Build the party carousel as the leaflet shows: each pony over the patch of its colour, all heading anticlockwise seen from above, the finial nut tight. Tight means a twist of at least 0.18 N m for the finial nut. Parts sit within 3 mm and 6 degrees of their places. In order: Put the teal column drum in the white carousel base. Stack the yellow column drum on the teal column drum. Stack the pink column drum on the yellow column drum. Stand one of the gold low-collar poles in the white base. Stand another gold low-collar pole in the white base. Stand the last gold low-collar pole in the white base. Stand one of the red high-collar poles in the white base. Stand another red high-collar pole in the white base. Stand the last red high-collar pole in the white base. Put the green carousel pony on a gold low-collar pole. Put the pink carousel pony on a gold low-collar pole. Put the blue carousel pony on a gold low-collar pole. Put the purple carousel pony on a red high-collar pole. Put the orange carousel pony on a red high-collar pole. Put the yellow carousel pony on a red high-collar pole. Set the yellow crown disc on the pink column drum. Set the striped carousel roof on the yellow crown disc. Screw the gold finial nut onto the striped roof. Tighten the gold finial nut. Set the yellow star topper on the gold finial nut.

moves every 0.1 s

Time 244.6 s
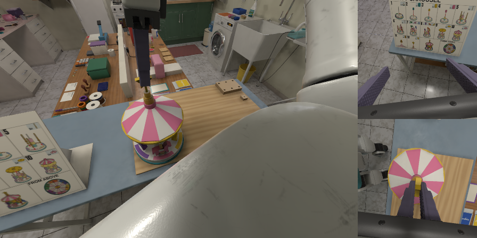C552 R476546315486599496469500595011e558496329 L389540200461576551579500561128e414551124 E463552

R500506500
R500506500
R500506500
R500504500
R500502500
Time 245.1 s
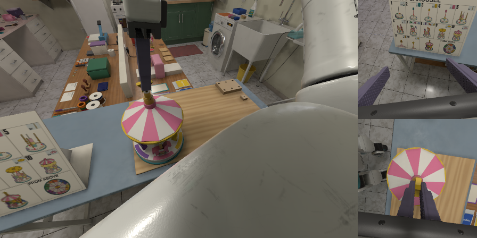C552 R476549315486599496469500595011e558497330 L389540200461576551579500561128e414551124 E463552

hold
hold
R500500500500500500517
hold
hold
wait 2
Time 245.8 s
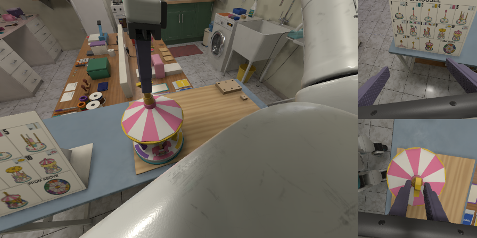C552 R476550315486599496469500595028e558498330 L389540200461576551579500561128e414551124 E463552

hold
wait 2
R500492500
R500483500e498491495
R501475500e498488493
R503471501
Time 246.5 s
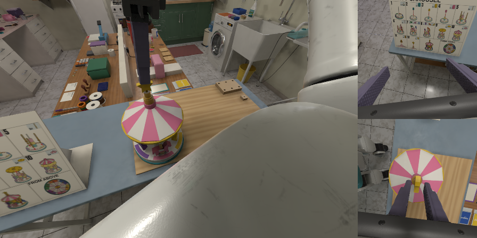C552 R476541315486599496469500595028e557495329 L389540200461576551579500561128e414551124 E463552

R514475503
R528483506500500500532
R543490510
R553495512e544515496
R555499512e545518494
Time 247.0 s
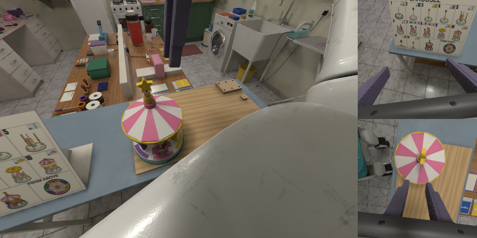C552 R497534319486599496469499595048e572497327 L389539200461576551580500561128e414551124 E463552

R551500511e539520494
R538501508e527516495
R523500505
R510500503
R503500501
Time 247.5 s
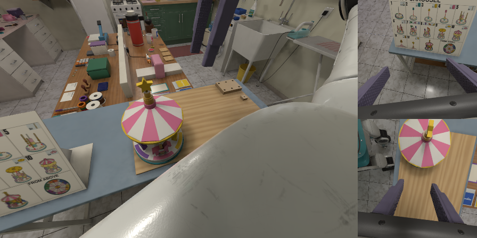C552 R511535323486599496468500595060e586505325 L389540200461576551580500561128e414551124 E463552

hold
hold
hold
hold
hold
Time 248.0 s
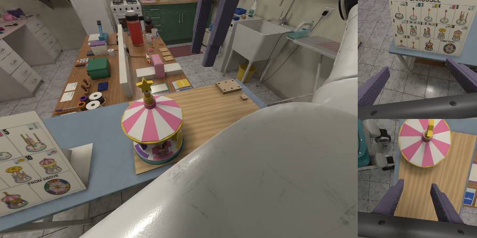C552 R511535323487599496469500595060e585505325 L389540200461576551579500561128e414551124 E463552

hold
hold
hold
hold
hold
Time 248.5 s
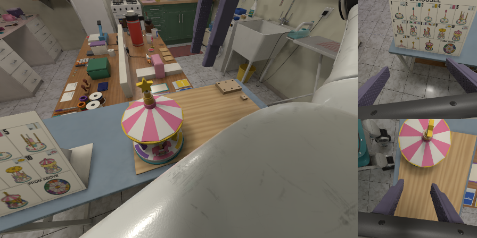C552 R511535323487599496469500595060e585505325 L389540200461576551579500561128e414551124 E463552

done
